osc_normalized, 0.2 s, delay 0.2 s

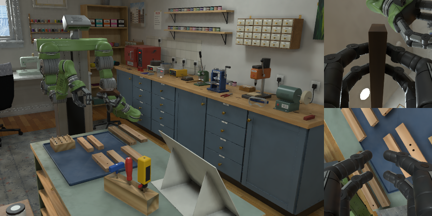R 517 -115 273, 47 25 -85, -47 -74 -48, 15, tips 19 -15 147, 18 16 147, -18 16 146, -18 -16 147. L 516 22 326, -8 -73 68, 22 -68 -70, 12, tips 19 13 145, 18 -15 145, -18 -15 145, -18 14 145. Base. Camera 2185 -688 747, -80 54 -28, 56 83 2

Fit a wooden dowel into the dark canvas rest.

[-0.058, -0.154, -0.247, -0.212, 0.046, -0.103, 0.76, 0.000, 0.000, 0.000, 0.000, 0.000, 0.000, 0.000, 0.000, 0.000, 0.000, 0.000, 0.000, -0.017, -0.005, -0.066, 0.057, 0.336, -0.379, 1.00, 0.000, 0.000, 0.000, 0.000, 0.000, 0.000, 0.000, 0.000, 0.000, 0.000, 0.000, 0.000, 0.000, 0.000, 0.000]
